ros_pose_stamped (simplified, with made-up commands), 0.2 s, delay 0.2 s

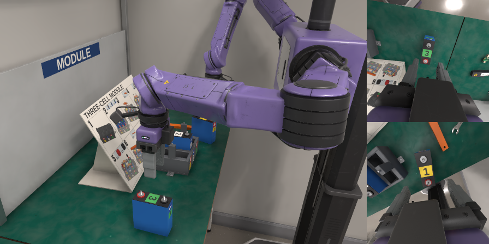R 359 -165 953, 0 0 -100, -37 -93 0, 94. L 437 368 1012, 0 -1 -100, 8 100 -1, 46. Base. Camera 250 955 1435, 18 -88 -44, -98 -21 3
right_pose: {position: {x: 0.3592, y: -0.1651, z: 0.9531}, orientation: {x: -0.982, y: 0.188, z: -0.001, w: 0.002}}
right_gripper: {position: 0.0940}
left_pose: {position: {x: 0.4374, y: 0.3680, z: 1.0116}, orientation: {x: 0.038, y: 0.999, z: -0.003, w: 0.000}}
left_gripper: {position: 0.0458}
base: {forward: 0.0000, left: 0.0000, turn_left: 0.000}

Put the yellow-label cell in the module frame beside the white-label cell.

right_pose: {position: {x: 0.3580, y: -0.1646, z: 0.9343}, orientation: {x: -0.982, y: 0.188, z: 0.002, w: -0.001}}
right_gripper: {position: 0.0640}
left_pose: {position: {x: 0.4377, y: 0.3681, z: 1.0114}, orientation: {x: 0.038, y: 0.999, z: -0.003, w: 0.000}}
base: {forward: -0.0002, left: 0.0000, turn_left: 0.000}
